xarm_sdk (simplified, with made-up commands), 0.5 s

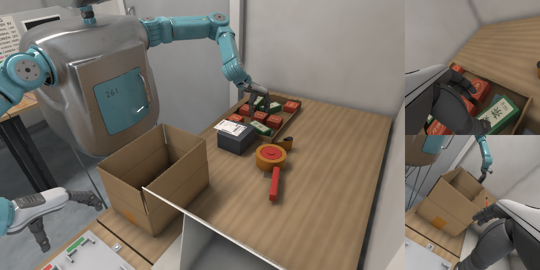R 402 -394 203, 1 19 -98, 14 97 19, 96, tips 15 -12 123, 21 106 124, 4 106 125. L 480 390 107, 13 -7 -99, -43 -90 1, 54, tips 15 -12 124, 21 -81 126, 5 -81 126. Base. Camera 842 -489 645, -50 65 -57, 82 57 -6
right.set_servo_cartesian([401.8, -393.7, 203.5, 168.9, -1.0, 171.9])
right.set_gripper_position(850)
right.move_thumb(14.8, -12.3, 123.0)
right.move_index(21.4, 106.2, 124.0)
right.move_middle(4.1, 106.2, 125.5)
left.set_servo_cartesian([480.1, 389.9, 107.0, 179.4, -8.6, -25.7])
left.set_gripper_position(476)
left.move_thumb(15.0, -12.2, 124.3)
left.move_index(21.0, -81.2, 125.5)
left.move_middle(4.5, -80.8, 125.7)
base.move(0.0, 0.0, 0.0)

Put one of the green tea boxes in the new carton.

right.set_servo_cartesian([403.6, -389.6, 204.2, 169.4, -1.2, 171.8])
right.move_thumb(14.8, -12.6, 123.1)
right.move_index(21.4, 106.2, 124.1)
right.move_middle(4.1, 106.4, 125.4)
left.set_servo_cartesian([482.6, 388.0, 90.7, 180.0, -12.0, -21.8])
left.set_gripper_position(480)
left.move_thumb(15.0, -11.9, 124.3)
left.move_index(21.0, -81.4, 125.5)
base.move(0.0, -0.1, 0.0)
